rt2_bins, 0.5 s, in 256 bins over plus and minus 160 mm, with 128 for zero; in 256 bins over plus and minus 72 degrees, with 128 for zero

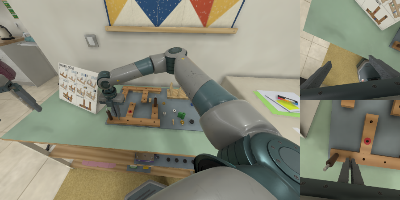R 580 -43 79, 0 0 -100, -54 -84 0, 7. L 632 337 251, 0 0 -100, 0 -100 0, 128. Base. Head -28 43. Camera 127 -38 593, 64 -34 -69, -47 -88 0

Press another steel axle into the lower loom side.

0 128 128 132 128 128 128 213 128 128 128 128 128 128 0 128 128 128 128 128
